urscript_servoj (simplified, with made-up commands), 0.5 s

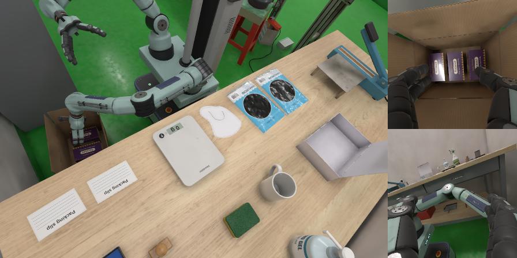R joints 2 25 -3 99 31 105 -43, 542 -44 842, -13 99 -7, 91 9 -40, 152, tips 0 -92 177, 15 90 178, -15 90 178. L joints 11 76 44 72 -107 69 115, 773 57 370, 30 1 -95, -24 -97 -9, 103, tips 0 63 177, 15 -62 178, -15 -62 178. Torso joints 97. Camera 708 782 1576, -40 -28 -87, -79 58 18
right: servoj([0.0310, 0.4385, -0.0478, 1.7308, 0.5475, 1.8346, -0.7465])
right: rq_move(0)
right: set_thumb([0.000, -0.092, 0.177])
right: set_index([0.015, 0.090, 0.178])
right: set_middle([-0.015, 0.090, 0.178])
left: servoj([0.1856, 1.3247, 0.7613, 1.2599, -1.8648, 1.2105, 2.0039])
left: rq_move(83)
left: set_thumb([0.000, 0.063, 0.177])
left: set_index([0.015, -0.062, 0.178])
left: set_middle([-0.015, -0.062, 0.178])
set_torso([0.097])

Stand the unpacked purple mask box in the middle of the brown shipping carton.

right: servoj([0.0302, 0.4378, -0.0483, 1.7307, 0.5482, 1.8333, -0.7451])
left: servoj([0.1671, 1.2386, 0.8031, 1.2664, -1.8149, 1.3015, 1.9292])
left: rq_move(84)
